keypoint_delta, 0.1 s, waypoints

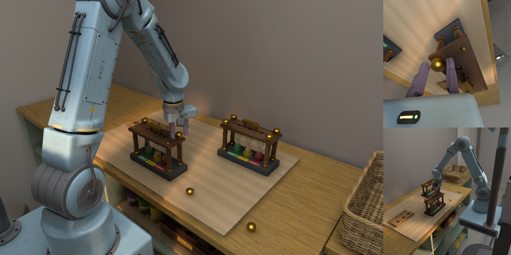R -61 447 833, 0 100 -1, -87 -1 -50, 36. Base. Camera 614, 0 45 89, 100 1 0

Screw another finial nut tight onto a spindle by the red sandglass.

R508499492474501525529501477 B500500500
